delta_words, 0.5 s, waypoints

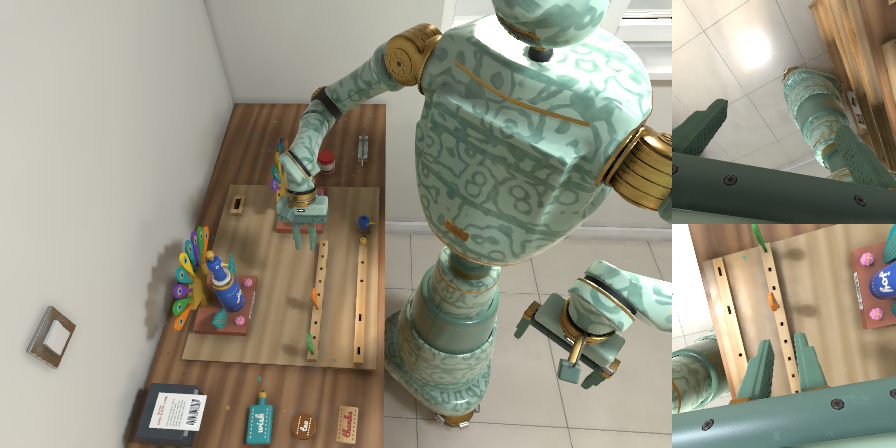R -118 884 604, -2 94 -35, -100 0 7, 23. L 321 739 270, 0 100 0, -70 0 71, 110. Base. Camera 1126, -4 80 60, 100 5 0

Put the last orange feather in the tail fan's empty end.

R right 13 down 89 near 72 tipaway 5 L right 0 tipaway 0 B500500500
